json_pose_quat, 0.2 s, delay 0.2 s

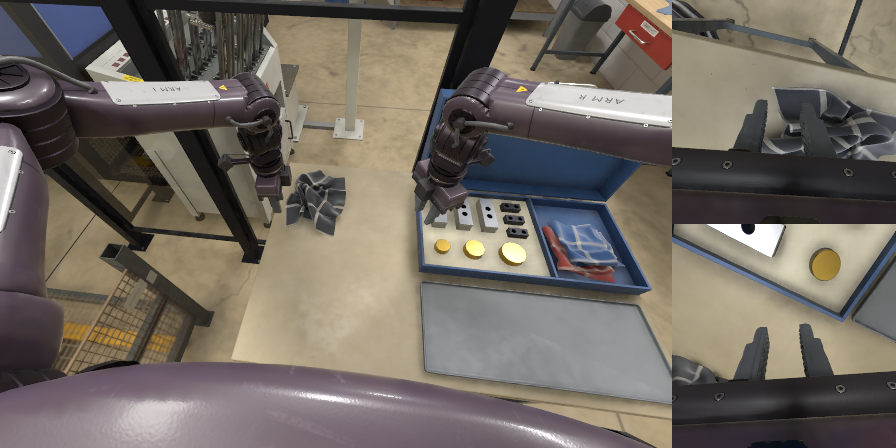R 532 -148 131, -1 3 -100, -86 -51 -1, 29. L 553 210 90, 0 0 -100, 99 12 0, 31. Base. Head 7 56. Camera 128 9 648, 56 7 -83, 12 -99 0
{"right": {"position": [0.532, -0.148, 0.131], "rotation": [0.010, -0.869, 0.495, 0.009], "gripper": 0.029}, "left": {"position": [0.553, 0.210, 0.090], "rotation": [0.001, -0.662, -0.750, 0.000], "gripper": 0.031}, "base": [0.000, 0.000, 0.000], "head": [0.121, 0.969]}

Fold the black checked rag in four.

{"right": {"position": [0.534, -0.059, 0.116], "rotation": [0.028, -0.795, 0.605, 0.025], "gripper": 0.032}, "left": {"position": [0.558, 0.198, 0.068], "rotation": [-0.001, -0.650, -0.760, -0.001], "gripper": 0.026}}
